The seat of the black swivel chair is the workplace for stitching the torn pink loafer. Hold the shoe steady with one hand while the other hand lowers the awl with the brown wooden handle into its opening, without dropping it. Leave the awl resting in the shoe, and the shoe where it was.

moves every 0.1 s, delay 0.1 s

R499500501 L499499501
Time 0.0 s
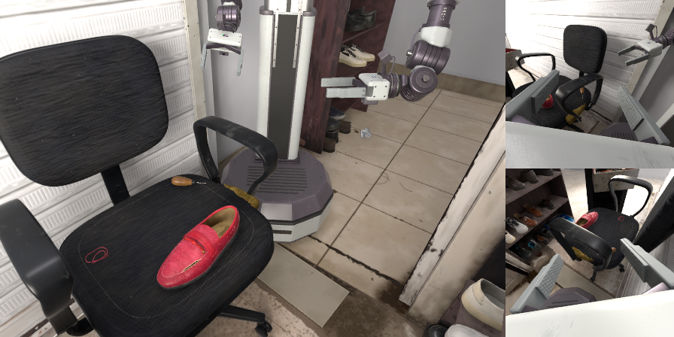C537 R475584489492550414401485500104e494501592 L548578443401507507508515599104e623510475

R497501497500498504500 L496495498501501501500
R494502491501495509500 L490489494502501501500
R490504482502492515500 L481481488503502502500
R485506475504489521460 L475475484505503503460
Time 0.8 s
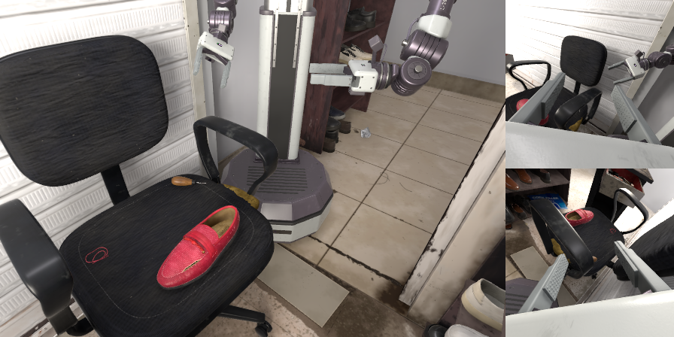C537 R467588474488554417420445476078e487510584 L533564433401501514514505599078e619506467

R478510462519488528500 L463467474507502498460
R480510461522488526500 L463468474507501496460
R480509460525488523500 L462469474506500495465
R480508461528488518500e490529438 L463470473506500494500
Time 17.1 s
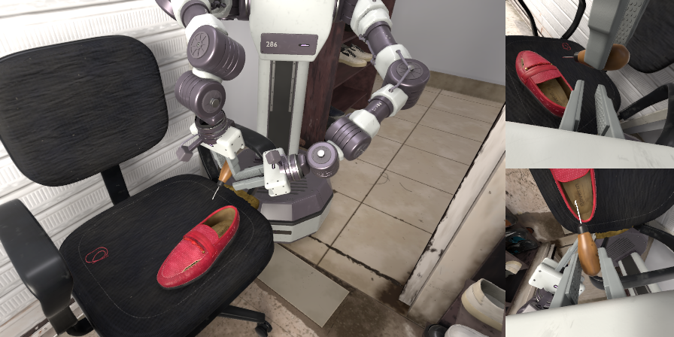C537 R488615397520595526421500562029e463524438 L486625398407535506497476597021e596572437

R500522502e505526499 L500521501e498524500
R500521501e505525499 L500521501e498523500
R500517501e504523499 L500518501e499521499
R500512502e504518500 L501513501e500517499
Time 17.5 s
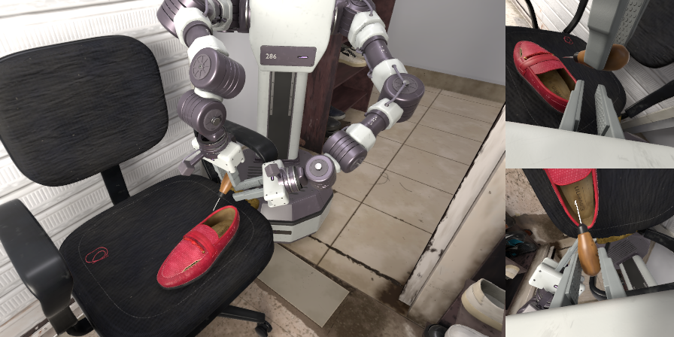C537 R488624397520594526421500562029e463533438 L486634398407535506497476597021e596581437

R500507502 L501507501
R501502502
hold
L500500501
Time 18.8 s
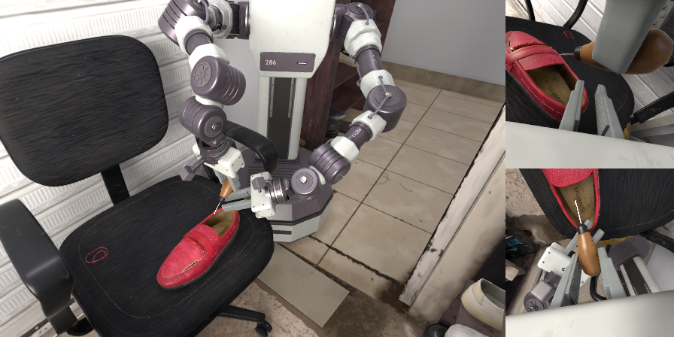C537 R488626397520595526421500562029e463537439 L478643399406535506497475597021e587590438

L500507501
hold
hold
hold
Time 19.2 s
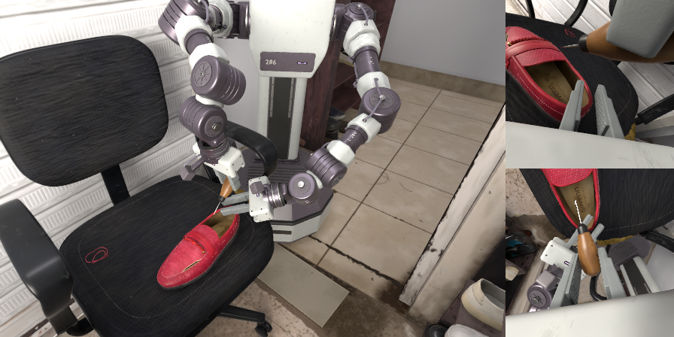C537 R488626397520595526421500562029e463537439 L478646398406535505497476597020e585591438

L500503502501500500488
hold
L500502502
hold
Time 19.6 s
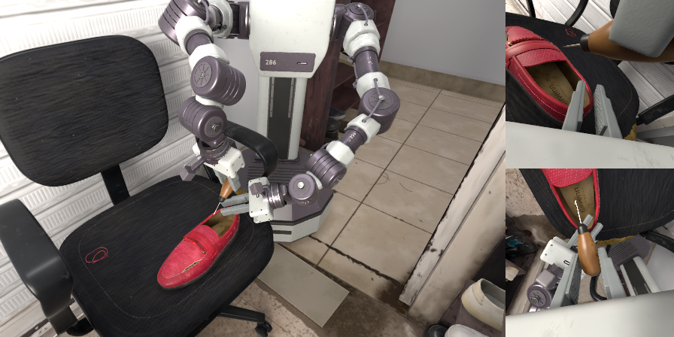C537 R488626397520594526421500562029e463537439 L477646398406535505497476597013e585592438

hold
hold
hold
hold
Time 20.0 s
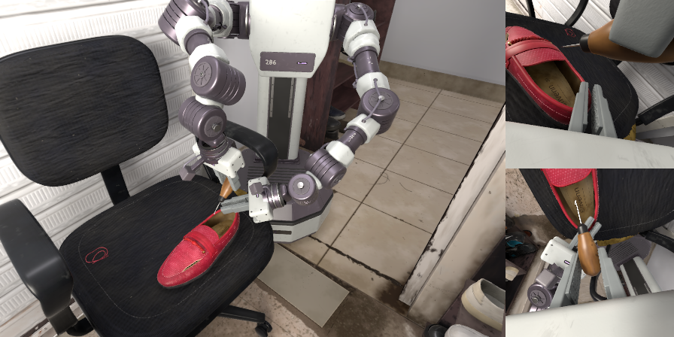C537 R488626397520595526421500562029e463537439 L477646398406534505496476597008e585592438

R499508501501500499500
R498517500
R497524498502500499500
R497526497
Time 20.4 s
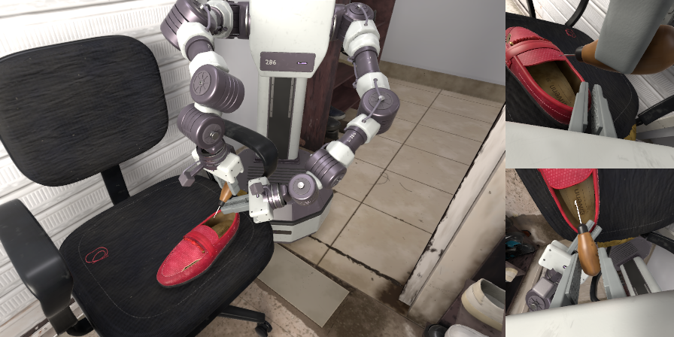C537 R488631397521594527421500562029e464540438 L477646398406534505496476597008e585592438

R494526493
R490525489498500501500
R489523486496500502500
R488523486494500504500
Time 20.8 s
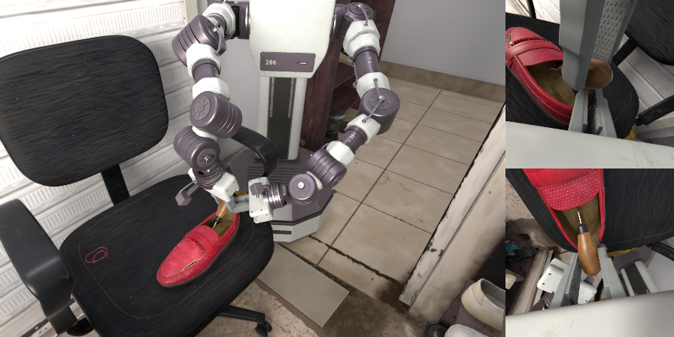C537 R485641393521594527421500562029e469549436 L477646398406534505496476597008e585592438

R489523487491500507500 L501502503500500499500
R490522488487500510500
R492518491486500511500e481504502
R493514493485500511500e476504503
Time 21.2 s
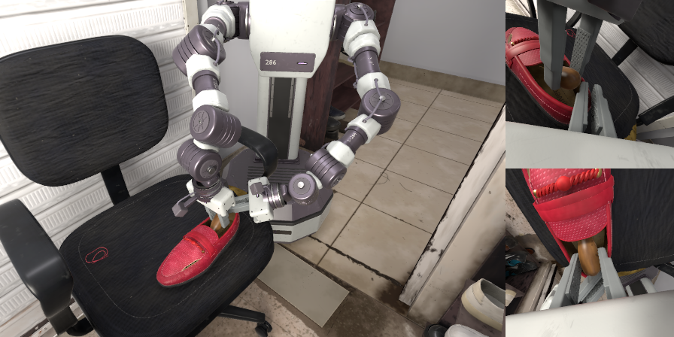C537 R481651388511598514421500561029e469555436 L477646398406534504496476597008e585592438

R494513494485500511500
R494512493485500511500
R495511493487500510500
R495508494490500507500 L501502503
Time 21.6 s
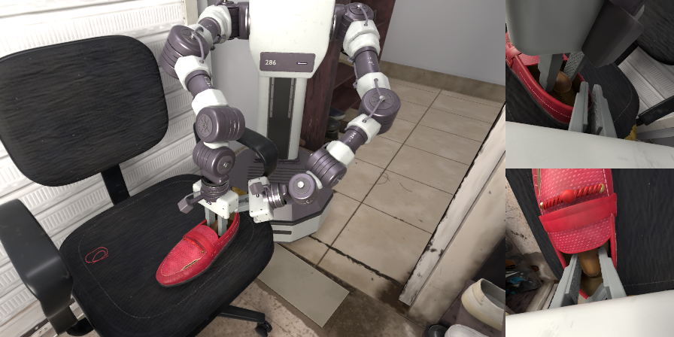C537 R478656385496600495421500561029e460555438 L477646398406535504496476597008e585592438

R496505496494500504500
R497503498497500503500
R499501499
R500500500499500501500
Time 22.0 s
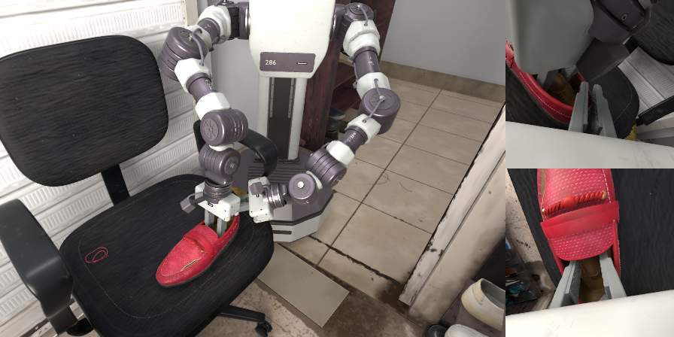C537 R477659383490599487421500561029e458556438 L477646398406535504496476597008e585592438

hold
hold
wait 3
R500499500
hold
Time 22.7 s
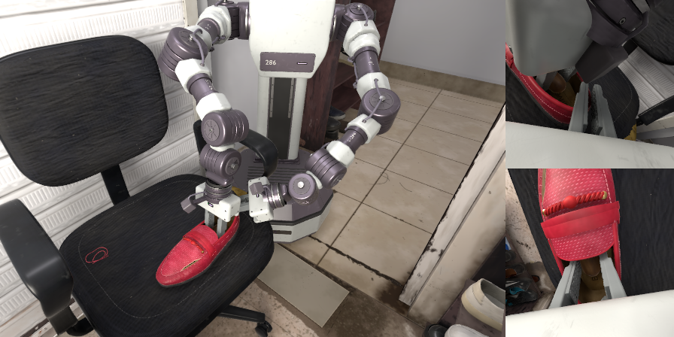C537 R477659383490599486421500561029e459556438 L477646398406535505496476597008e585592438

R500499500
hold
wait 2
R500499501500500500510
R500499501500500500507
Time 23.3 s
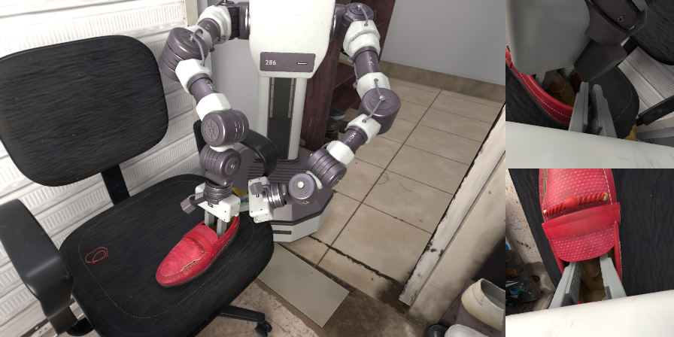C537 R477659382490599486421500561029e459556438 L477646398406535505496476597008e585592438

hold
hold
hold
hold
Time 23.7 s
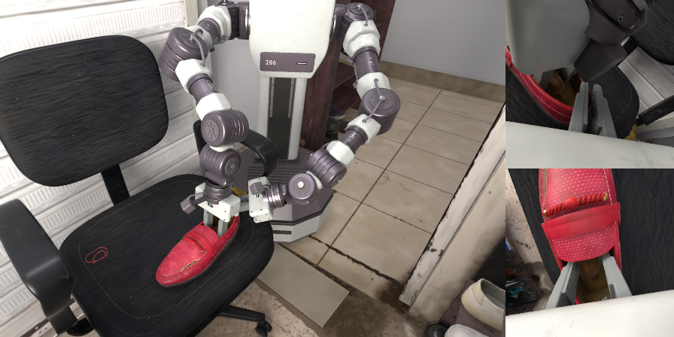C537 R477659382490599487421500561036e459556438 L477646398406535505496476597008e585592438

R501494501
R501487503
R502476504
R503468506
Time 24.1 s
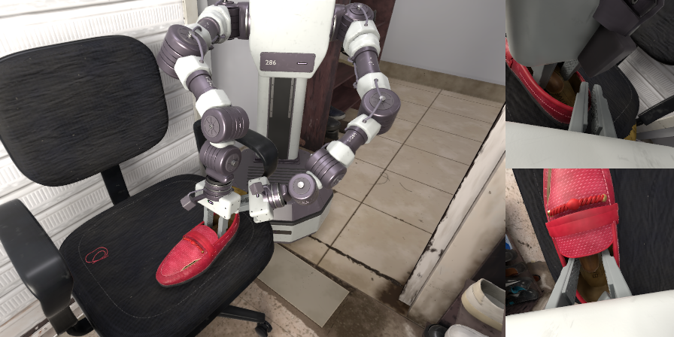C537 R477656383490599486421500562036e458555438 L477646398406534505496476597008e585592438

R503460505497499499500
R501457505491499498500
R498458503486498497500 L501501503500501500513
R496464502483498496500
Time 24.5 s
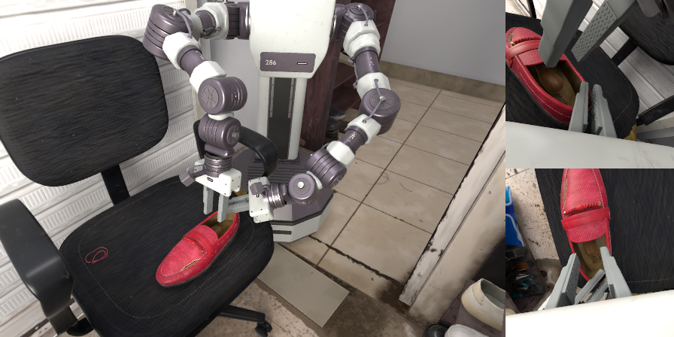C537 R478640384491597478421506560036e451545441 L477646398406534505496476597008e585592438

R495470501482498496500e464483519 L501500502
R495473500483498496500e466487520
R496477500485498497540 L502497500
R497483500489498497540 L503490500
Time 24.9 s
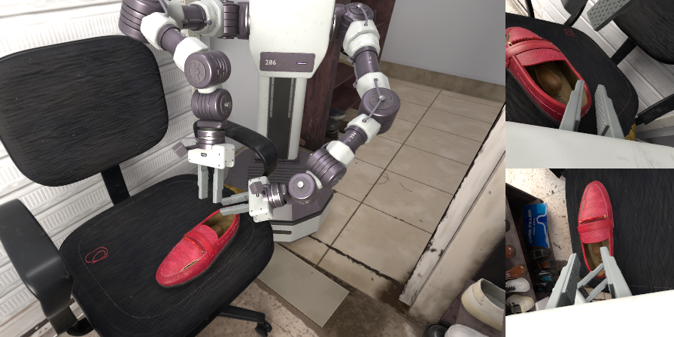C537 R475628384497590456420525554036e436537448 L477646399406534505497476597020e585592438

R499490501493499498540 L510481500
R500494501497499499540 L520474500
R501497501499500500540 L531470499
R501499501500500500540 L538469499500500500500
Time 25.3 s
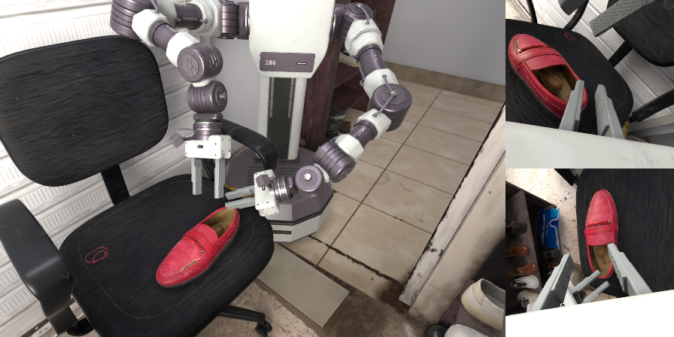C537 R475624384500585448419531550065e429536452 L482639398406535505496476597021e591588437

R501500501500500500534 L536473499500500500540
L529479499500500500540
L517487501500501500540
L507494501501501500540
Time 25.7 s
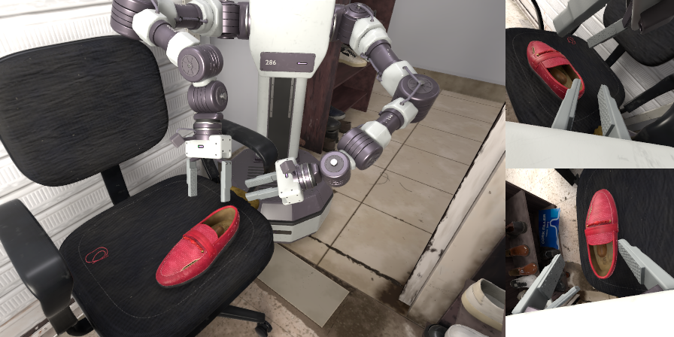C537 R475624384500585448419531551101e429536453 L495629397406535505496476597035e606582437

L502498501501500500540
L500499500500500500500
R500499501
L500499501
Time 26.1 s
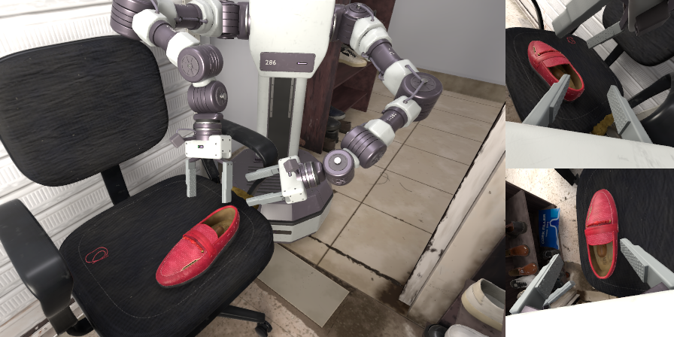C537 R475625384500585448419531551104e429536453 L496629397406535505496476597071e607581438

hold
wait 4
L500499500
hold
hold
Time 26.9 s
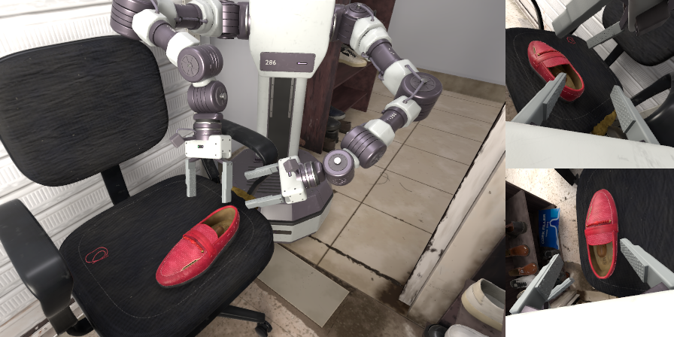C537 R475625384500585448419531551104e429536453 L496629397406535505496476597079e607581438

hold
hold
hold
hold
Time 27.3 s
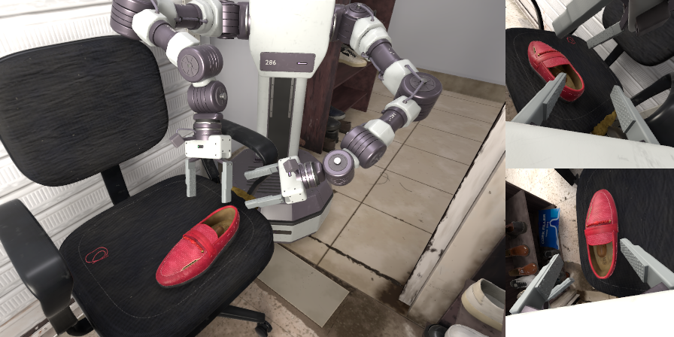C537 R475625384500585448419531551104e429536453 L496629397406535505496476597079e607581437

hold
hold
hold
hold
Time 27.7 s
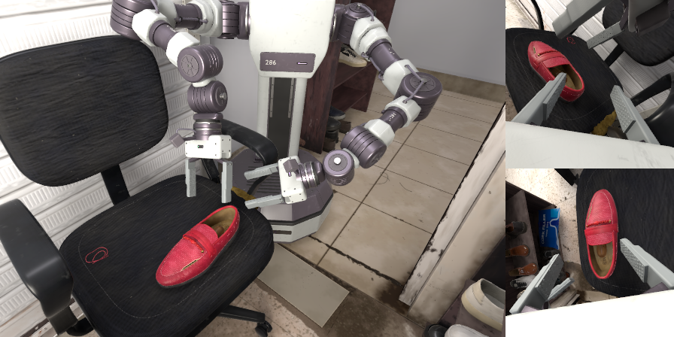C537 R475625384500585448419531551104e429536453 L496629397406535505496476597079e607581437

done
